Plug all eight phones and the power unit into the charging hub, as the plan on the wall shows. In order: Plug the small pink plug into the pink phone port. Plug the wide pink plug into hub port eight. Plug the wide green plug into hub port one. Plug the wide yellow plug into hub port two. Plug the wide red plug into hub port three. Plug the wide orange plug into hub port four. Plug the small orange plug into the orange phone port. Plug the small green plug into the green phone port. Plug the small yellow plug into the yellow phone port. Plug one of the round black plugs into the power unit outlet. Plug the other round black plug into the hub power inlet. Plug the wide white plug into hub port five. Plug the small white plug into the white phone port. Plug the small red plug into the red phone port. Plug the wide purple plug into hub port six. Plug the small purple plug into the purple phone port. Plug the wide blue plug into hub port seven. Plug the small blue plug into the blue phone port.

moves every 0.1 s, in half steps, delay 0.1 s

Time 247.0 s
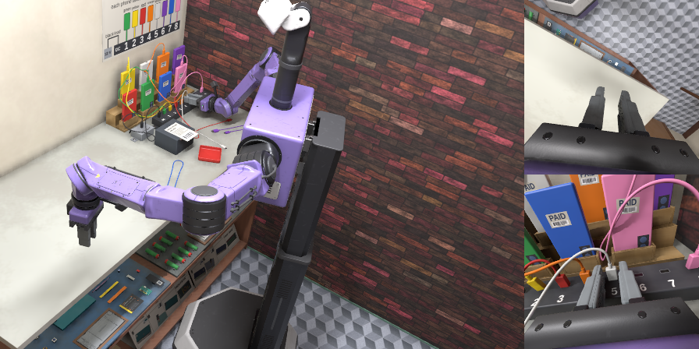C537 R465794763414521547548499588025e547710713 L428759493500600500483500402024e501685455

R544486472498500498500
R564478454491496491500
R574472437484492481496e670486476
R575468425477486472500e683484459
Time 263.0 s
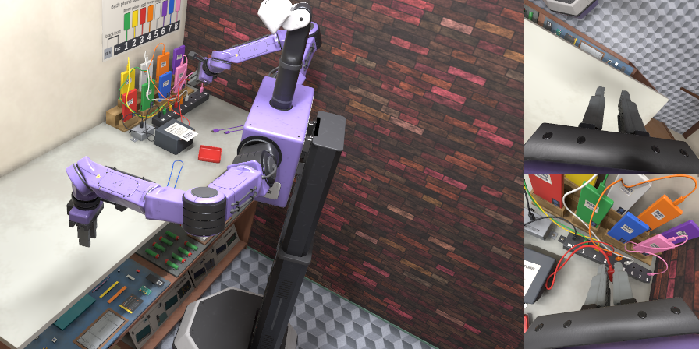C537 R468752724448572546504448585012e573679706 L429759493500600500483500402024e501686455

R374490442483522580500
R370500446479518580500
R367512450477514580500
R361522457477510580500
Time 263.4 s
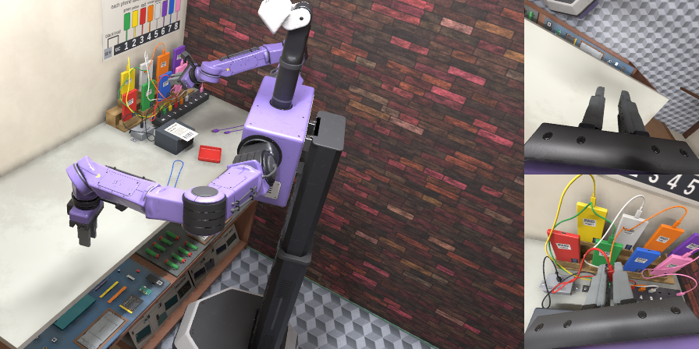C537 R448750715429550549535464587012e563696712 L429759493500600500483500402024e501685455

R354530462479504572500e391632490
R352534468480500562500
R369534476486498542500
R398528486
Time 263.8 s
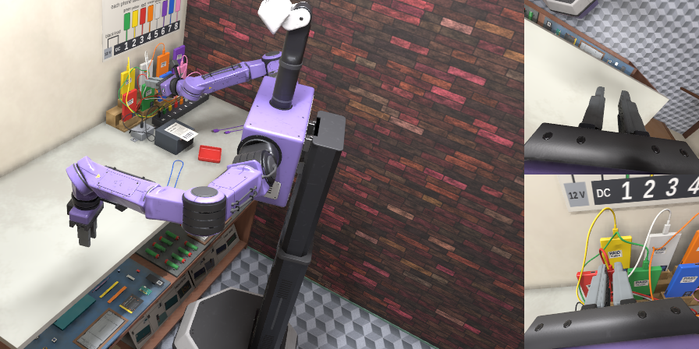C537 R426753708416524548547492588012e547716712 L428759493500600500483500402024e501685455

R435518492
hold
hold
hold
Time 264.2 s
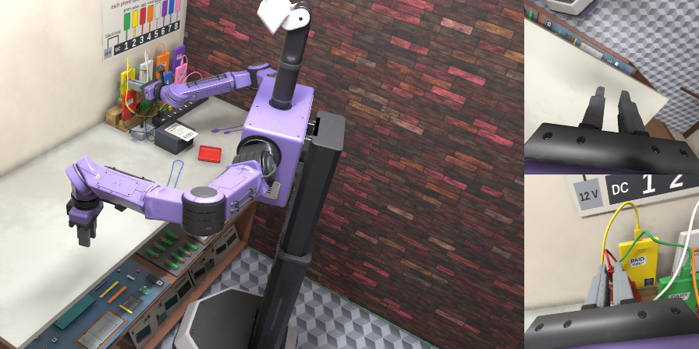C537 R412756706413517547547500588012e537725708 L428760493500600500483500402024e501685455

hold
R500502500
hold
hold
R498504500500502502500
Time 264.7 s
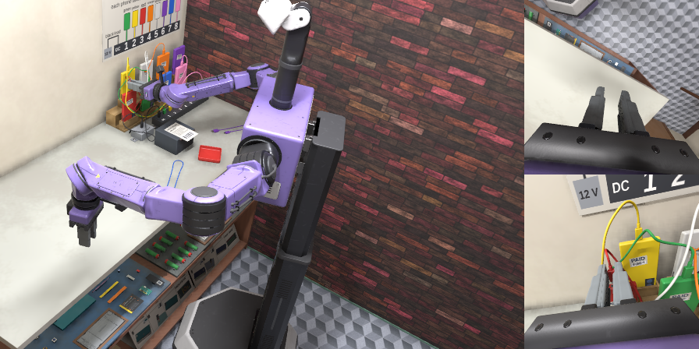C537 R412756706413517547547499588012e536726708 L428759493500600500483500402024e501685455

R496508500
R496512500
R498516502
R498518502
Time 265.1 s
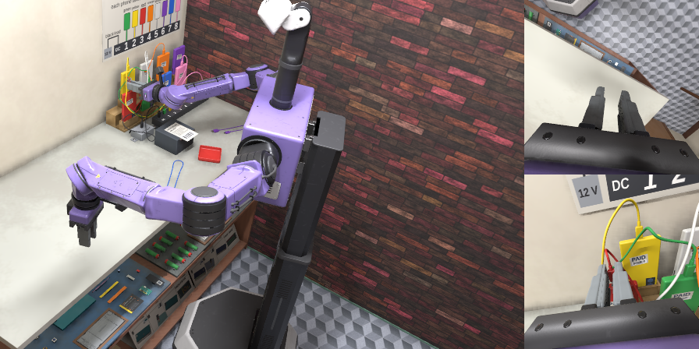C537 R412758706414516548548500588012e535726707 L428759493500600500483500402024e501685455

R500518500
R500520500
R500524500498500498500
R500528500
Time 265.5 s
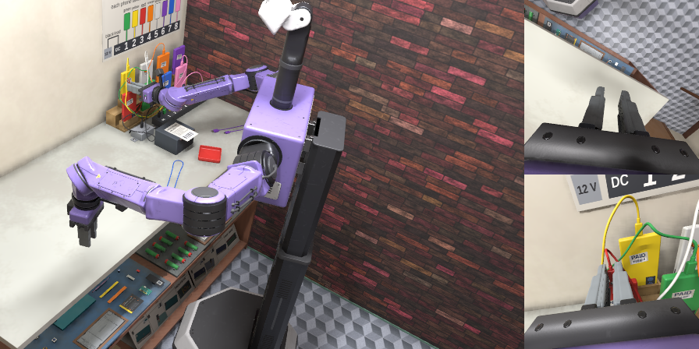C537 R412759706413515548548500588012e535727707 L429759493500600500483500402024e501685455

R500532500
R500530502
R498526502
R498512502
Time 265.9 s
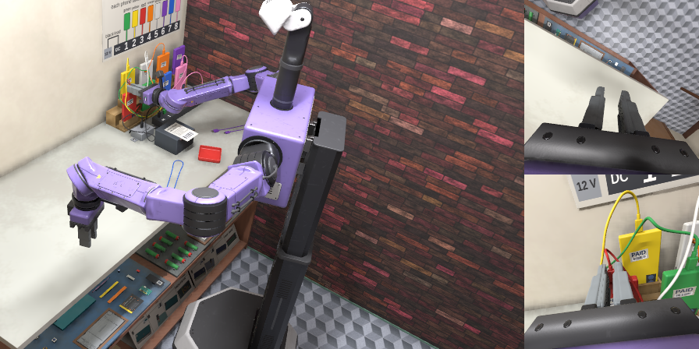C537 R412760706413514548548500588012e535728706 L429759493500600500483500402024e501685455

R498504502
hold
hold
R500502502
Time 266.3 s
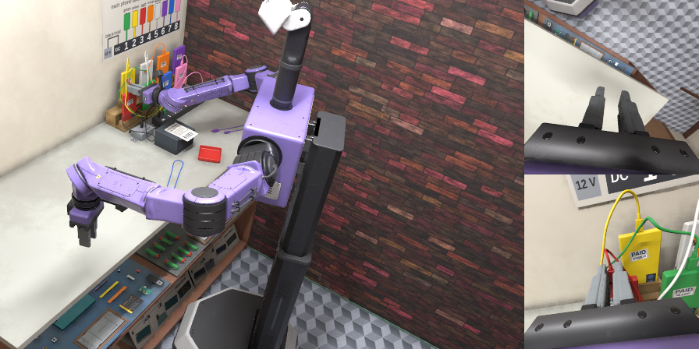C537 R411760706414516548548500588012e535728707 L429759493500600500483500402024e501685455

hold
hold
hold
R500502502500500500510
hold
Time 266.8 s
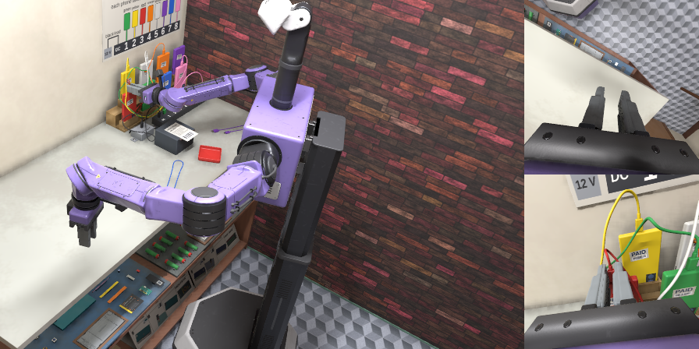C537 R411760706414517547548500588012e535727707 L429759493500600500483500402024e501685455

R500502500
hold
R504500498
R525502488496502498500
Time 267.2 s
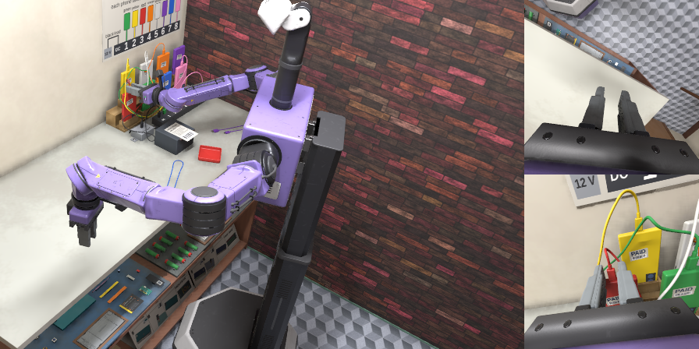C537 R412761706414517547548500588022e535728707 L428759493500600500483500402024e501685455

R554502477490504499500
R591500467471510495500e554466521
R620498469453520490504
R634496477434528486500
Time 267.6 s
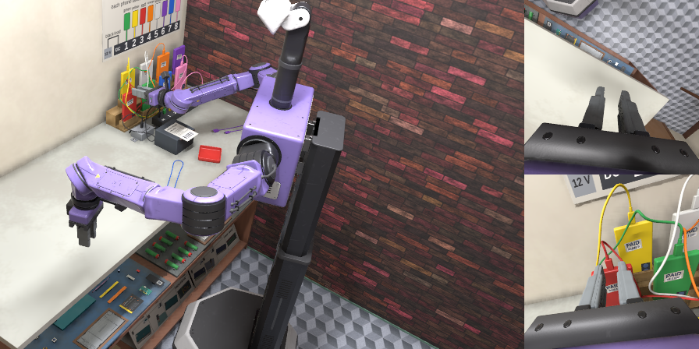C537 R420761703415522548551507586022e539725709 L428759493500600500483500402024e501685455

R633498487426536483500
R625502500422540481500
R615508509422544479500
R606514516424548479500
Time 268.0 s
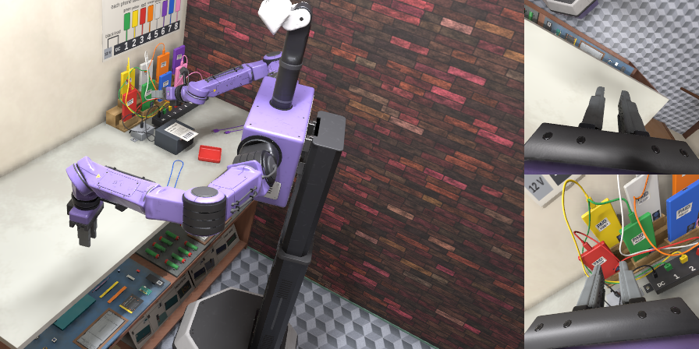C537 R440761701427547549566532568026e550713713 L429759493500600500483500402024e501685455

R600516521426550479500
R597520525426552479500
R595522529428554481500
R596524533428556481500e557434487
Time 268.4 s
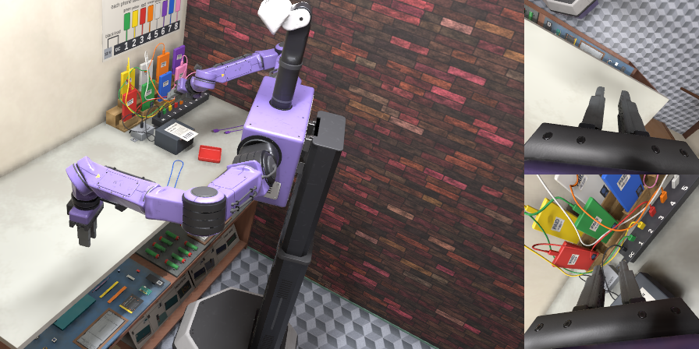C537 R456764705446573542584544533026e559701713 L428759493500600500483500402024e501685455

R596526537430558483500e553438483
R598528539432562484500e554444481
R600530543434564484500e552450479
R605534544434566486500e550458477
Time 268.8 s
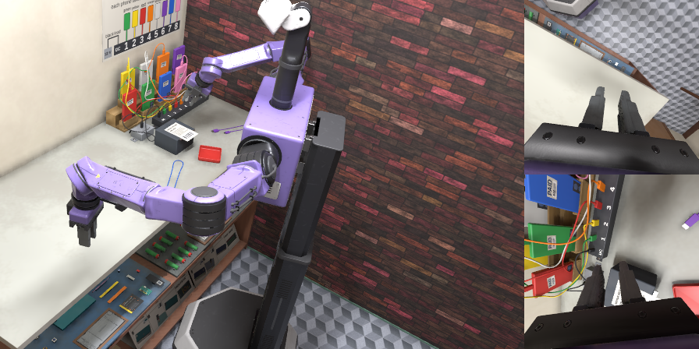C537 R471768710464590525591539489026e568691711 L428759493500600500483500402024e501685455

R607540546436568486500e546466478
R609550546440572486500e539478482
R607562546444572485500e529490487
R600584541450570485500e512506497
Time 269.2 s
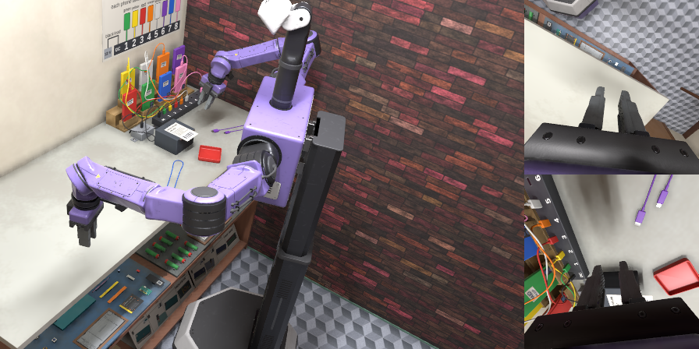C537 R488775717477597504581521446026e575686707 L429759493500600500483500402024e501685455

R592602536456562486500e498518504
R573602527471544489500
R554588519
R531556509
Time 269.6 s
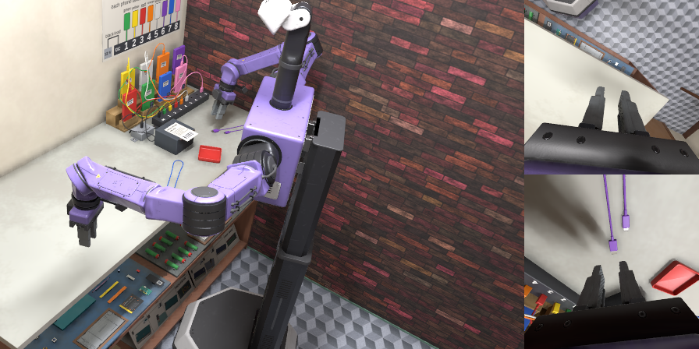C537 R501790723483598488561501421026e576687707 L428759493500600500483500402024e501685455

hold
R506510501
hold
hold
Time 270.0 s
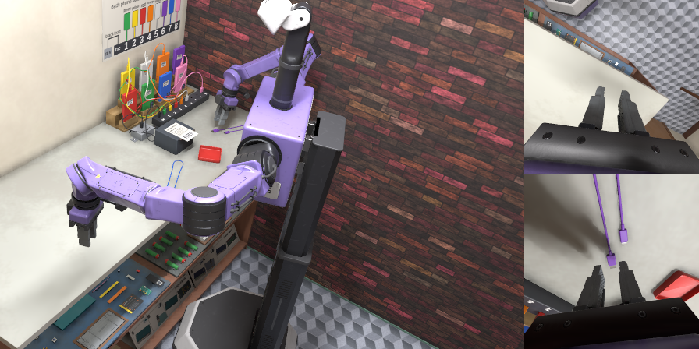C537 R504795723484598488559500419026e575689708 L428759493500600500483500402024e501685455

hold
R496524498500502500500
R494544497500504502500
R494556497
R496552498
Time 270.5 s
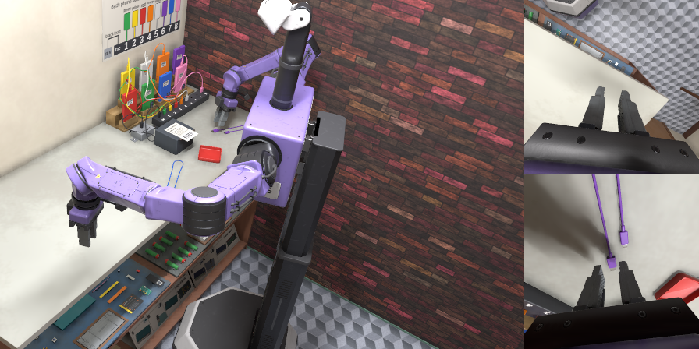C537 R504798723483598488558500419026e574691709 L429759493500600500483500402024e501685455

R500538500
R500526498
hold
hold
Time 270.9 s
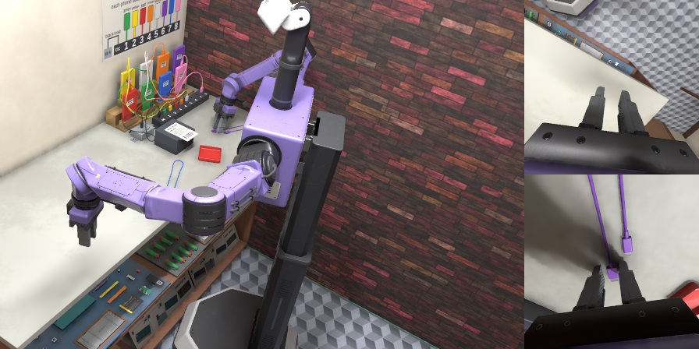C537 R503805723483598488558500418026e571694710 L428759493500600500483500402024e501685455

R500502500
hold
R500500500500500500475
hold
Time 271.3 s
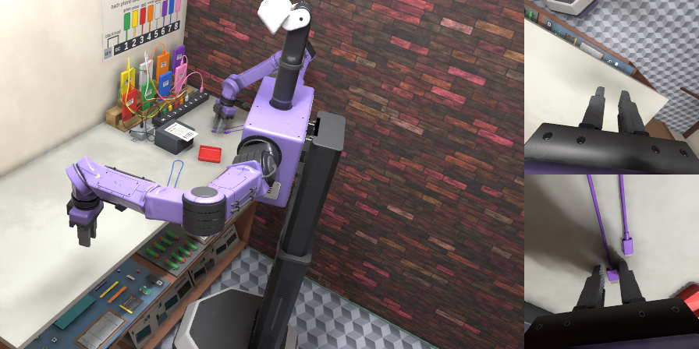C537 R503806723483598488558500418024e571694710 L428759493500600500483500402024e501685455

hold
hold
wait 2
R499474506502496504500
R497446514509486507500
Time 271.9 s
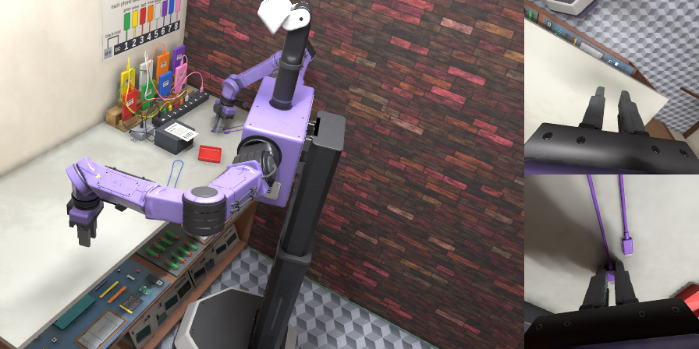C537 R503806723483598488558500418015e571694710 L428759493500600500483500402024e501685455

R491426531520466520500e540458480
R486422544533448531500e546456476
R481434556546434540500e544466476
R476446563554428541500
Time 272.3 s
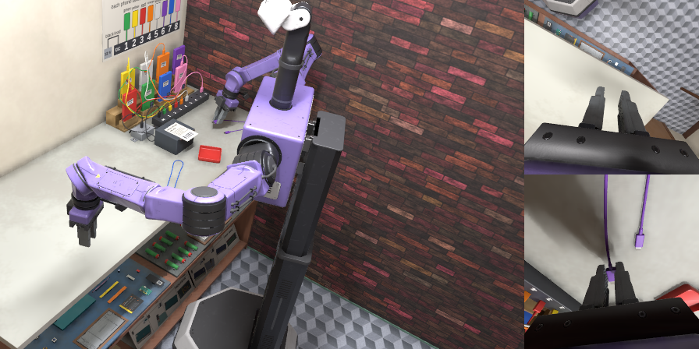C537 R502795728474596495571516431015e576689708 L428759493500600500483500402024e501685455

R474460567560428541500
R474468569566430538500
R472476569572432535500
R472482567575436533500
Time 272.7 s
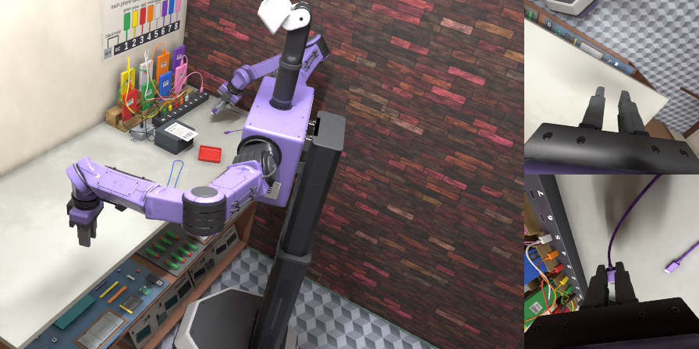C537 R498789738452587510583548472015e582687705 L428759493500600500483500402024e501685455

R470486565579440529500
R470490565583444526500e514544501
R466494564586448522500e499544506 Le500502498
R464498562588452520500e483542514
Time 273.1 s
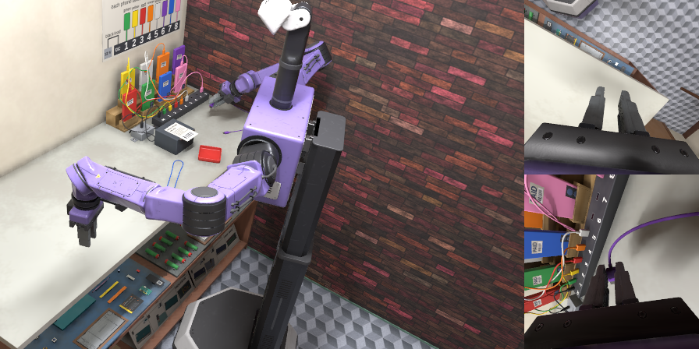C537 R493786748434571525575562523015e586693704 L429759493500600500483500402024e501685455

R460500562592458515500e464534522
R458502562594462513500e450540527
R452506563597468509500e431544531 Le498504500
R444508564597472507500
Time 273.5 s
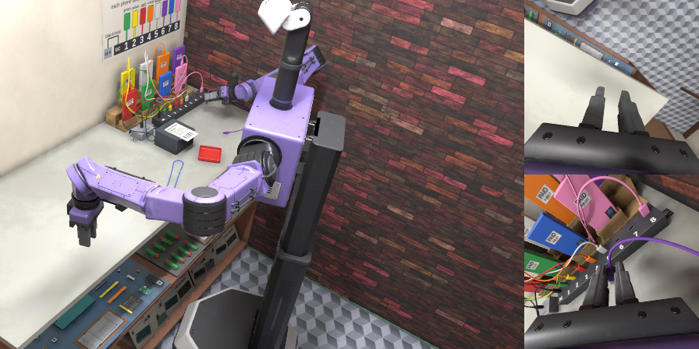C537 R487786758421549537559546566015e582699706 L429759493500600500483500402024e501686455

R434510565593478505500
R427512561585484502500
R427510553560490500500
R432508543
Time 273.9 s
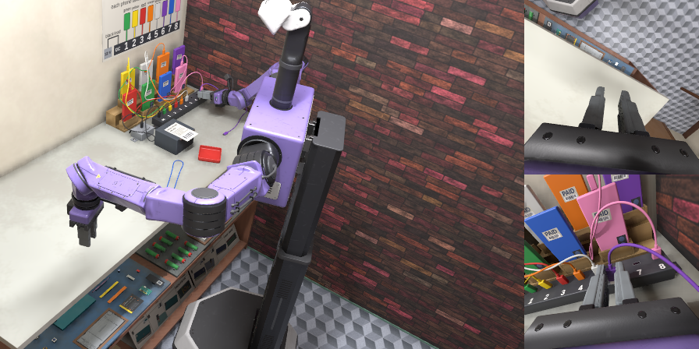C537 R477788768415526545549509587015e566706712 L429759493500600500483500402024e501686454

R452506527
hold
R490502505
hold
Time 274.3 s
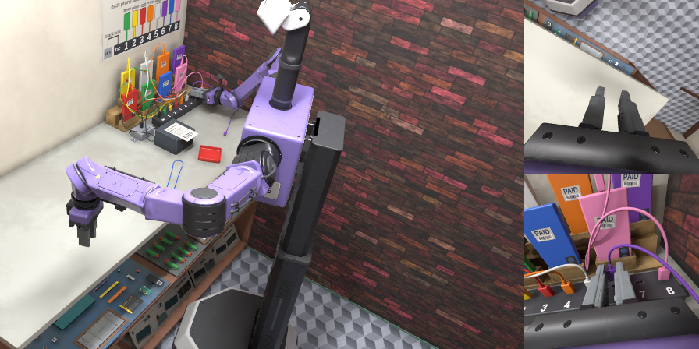C537 R469789772414522546548500588015e554710713 L428759493500600500483500402024e501686454

hold
hold
R500504502
R500508502502502502500
R500512502
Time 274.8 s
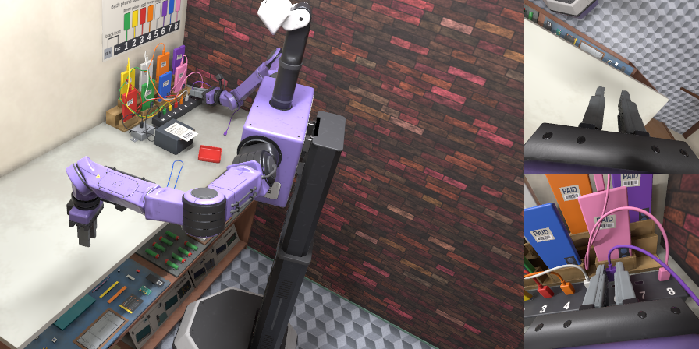C537 R469789772414522547548500588015e554710713 L428759493500600500483500402024e501686454

R500514500
R500518500500500500500
R500518500
R500520500
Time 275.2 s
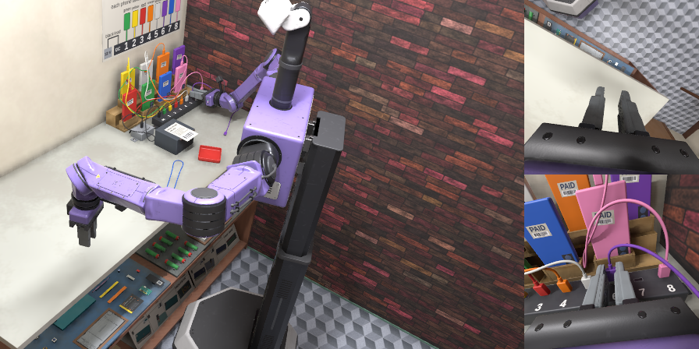C537 R469792772414520547548500588015e551711713 L428759493500600500483500402024e501686454

R500524500
R500528500
R500530500
R500530500
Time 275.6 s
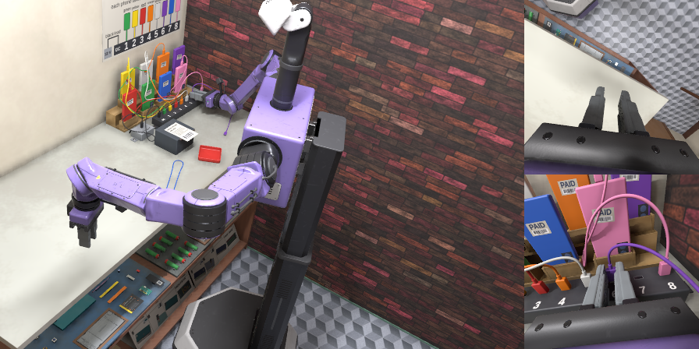C537 R469793772414519548548500588015e548713713 L429760492500600500483500402024e501686455

R500520502
R500512502
R500506502
R500504502
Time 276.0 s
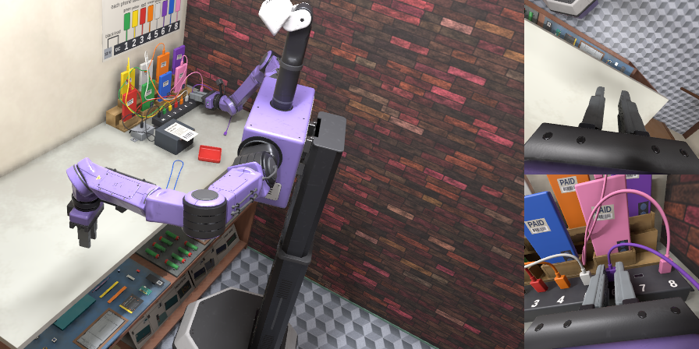C537 R469794772414519547548500588015e547714712 L429760492500600500483500402024e501686455

hold
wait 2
R500502500500500500500
hold
hold
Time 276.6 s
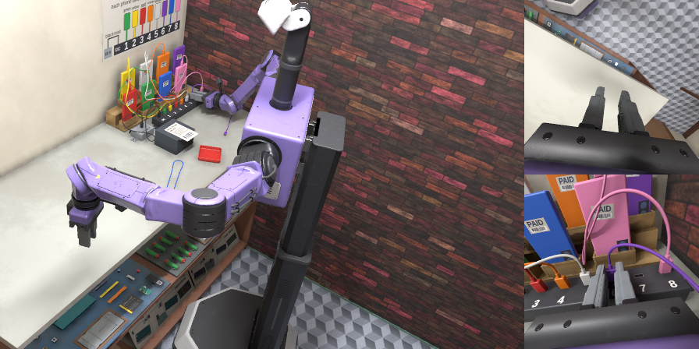C537 R469794772414520547548500588015e548713713 L429759493500600500483500402024e501686455

hold
R500500500
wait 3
R500500500500500500510
hold
hold
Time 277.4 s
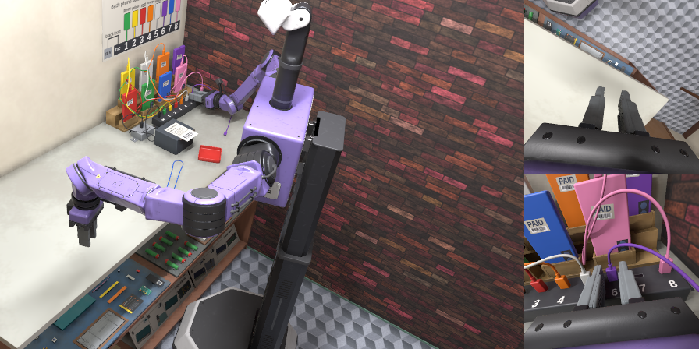C537 R469794772414520547548500588025e549713713 L428759493500600500483500402024e501686455

R515498493496500498500
R540492478490502497500
R568486457473504494500
R588478435453506490496
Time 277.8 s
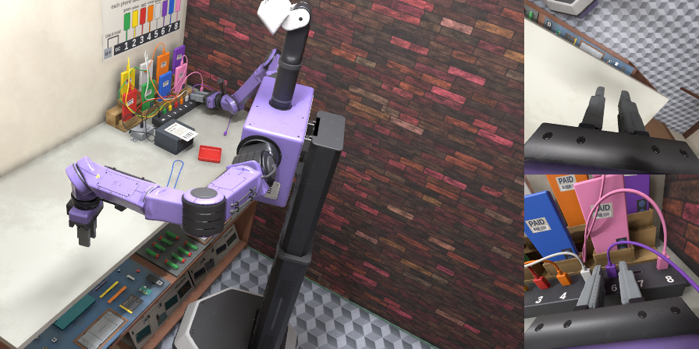C537 R472793771415522547549502587025e551711713 L428759493500600500483500402024e501686455

R595476419434510486500
R590474411424512481500e660444453 Le500500500
R582476410419516475500e628440450
R574478415419520470500
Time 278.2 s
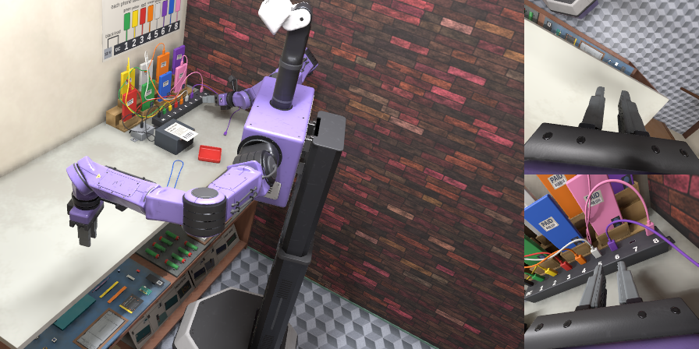C537 R487790759420544541555527579021e575704709 L429759493500600500483500402024e501686455

R563482424426522465500
R552488431434520464500
R540492436442520465500
R536496438444522465500
